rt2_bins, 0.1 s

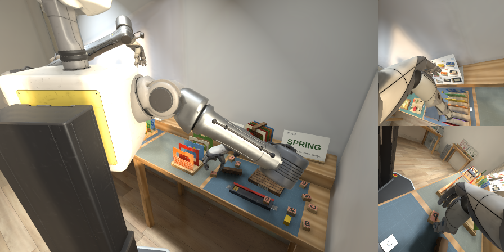R 350 -385 52, 1 4 -100, 16 99 4, 50, tips 13 18 134, 26 83 135, 6 84 135, -11 44 71. L 688 56 523, 0 0 -100, -100 0 0, 104, tips 9 10 133, 25 -112 135, 6 -113 135, -11 -113 131. Base. Camera -435 -365 701, 88 11 -45, 11 -99 -3

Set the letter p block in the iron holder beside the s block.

0 128 128 123 128 128 128 151 128 130 128 128 127 128 128 126 128 128 128 128 128 128 128 128 128 128 0 128 128 128 128 128 128 128 128 128 128 128 128 128 128 128
